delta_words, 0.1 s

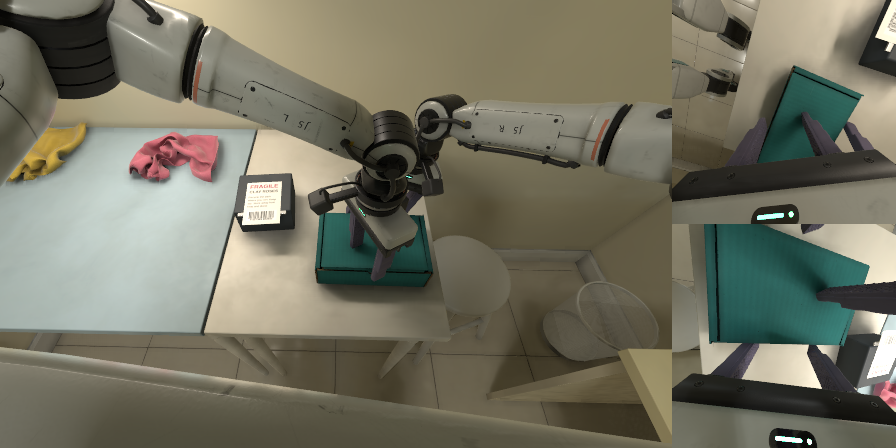R 78 520 389, -31 95 1, -95 -31 3, 90. L 57 483 263, -1 100 0, -47 0 88, 65. Base. Head 7 55. Camera 566, 0 82 57, 100 0 0

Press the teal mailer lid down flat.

R right 0 L down 4 near 1 tipnear 4 B500500500
